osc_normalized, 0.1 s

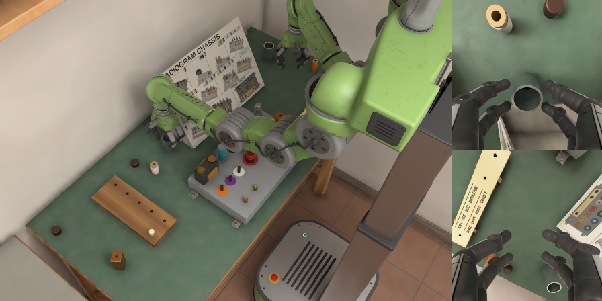R 459 -336 148, 0 0 -100, 83 56 0, 42, tips 18 -29 146, 18 29 147, -18 29 146, -18 -29 147. L 636 171 61, 0 0 -100, 100 -10 0, 46, tips 19 31 147, 18 -31 146, -18 -31 146, -18 30 146. Base. Camera -111 836 1341, 35 -47 -81, -80 -60 1

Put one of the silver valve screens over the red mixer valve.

[0.000, 0.000, 0.000, 0.000, 0.000, 0.000, 0.34, 0.000, 0.000, 0.000, 0.000, 0.000, 0.000, 0.000, 0.000, 0.000, 0.000, 0.000, 0.000, 0.005, -0.005, -0.001, 0.000, 0.000, 0.000, 0.26, 0.000, 0.000, 0.000, 0.000, 0.000, 0.000, 0.000, 0.000, 0.000, 0.000, 0.000, 0.000, 0.000, 0.000, 0.000]
